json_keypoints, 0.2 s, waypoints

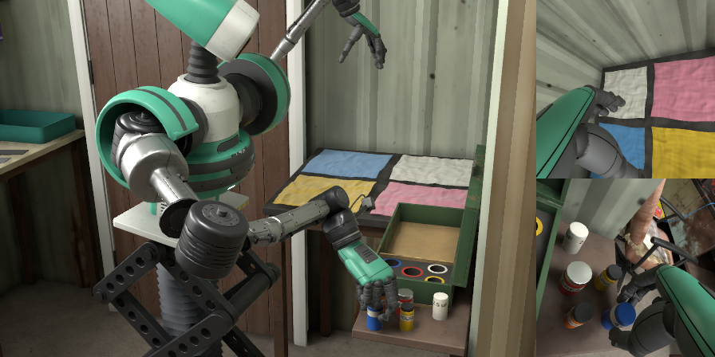R 453 -74 822, 1 0 -100, 94 -34 0, 32, tips 15 22 124, 24 68 126, 6 69 125, -10 40 66, -21 39 59. L 191 590 1172, -15 -13 -98, -76 -62 20, 96, tips 15 12 123, 21 -106 124, 4 -106 125, -13 -107 122, -28 -104 102. Base. Camera 770 -1115 1487, -43 83 -34, 89 45 -3
{"right": {"points": [452.8, -74.1, 941.6, 429.1, -65.2, 821.5, 477.6, -82.5, 821.7], "thumb": [15.2, 22.3, 124.5], "index": [23.5, 68.5, 125.7], "middle": [6.1, 69.3, 125.4], "ring": [-9.9, 40.3, 65.9], "little": [-20.9, 39.4, 59.2]}, "left": {"points": [209.6, 605.6, 1289.4, 147.5, 553.6, 1183.6, 235.2, 625.8, 1160.2], "thumb": [15.1, 12.0, 123.1], "index": [21.1, -105.7, 124.2], "middle": [3.9, -106.2, 125.3], "ring": [-12.6, -106.9, 121.5], "little": [-28.1, -104.4, 102.2]}, "base": [0.0, 0.0, 0.000]}

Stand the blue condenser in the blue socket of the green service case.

{"right": {"points": [452.8, -74.1, 941.6, 433.1, -66.6, 821.5, 473.7, -81.1, 821.7], "thumb": [15.2, 26.3, 124.5], "index": [23.5, 62.6, 125.7], "middle": [6.1, 64.3, 125.4], "ring": [-9.9, 40.3, 65.6], "little": [-20.6, 39.4, 59.2]}, "left": {"points": [209.7, 605.6, 1289.4, 147.5, 553.6, 1183.6, 235.3, 625.8, 1160.2]}}
